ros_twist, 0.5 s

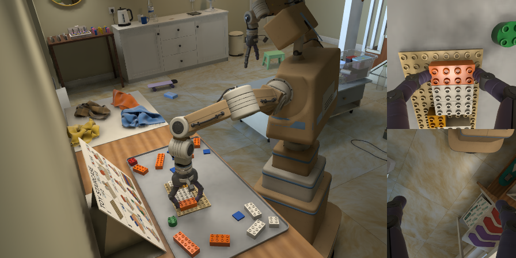R 348 -215 271, 0 0 -100, 0 100 0, 126, tips 0 -74 146, 0 74 147. L 185 665 32, 0 0 -100, 57 82 1, 57, tips 0 38 146, 0 -35 146. Base. Camera -360 1306 814, 53 -69 -50, -82 -57 -8

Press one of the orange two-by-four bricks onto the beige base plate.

right_twist: {linear: {x: 0.001, y: 0.003, z: 0.000}, angular: {x: 0.00, y: 0.00, z: 0.00}}
right_gripper: {position: 0.126}
right_thumb: {thumb_x: 0.000, thumb_y: 0.000, thumb_z: 0.000}
right_index: {index_x: 0.000, index_y: 0.000, index_z: 0.000}
left_twist: {linear: {x: -0.001, y: 0.002, z: 0.013}, angular: {x: 0.00, y: 0.00, z: 0.00}}
left_gripper: {position: 0.057}
left_thumb: {thumb_x: 0.000, thumb_y: 0.063, thumb_z: 0.015}
left_index: {index_x: 0.000, index_y: -0.093, index_z: 0.034}
cmd_vel: {linear: {x: 0.000, y: 0.000}, angular: {z: 0.000}}
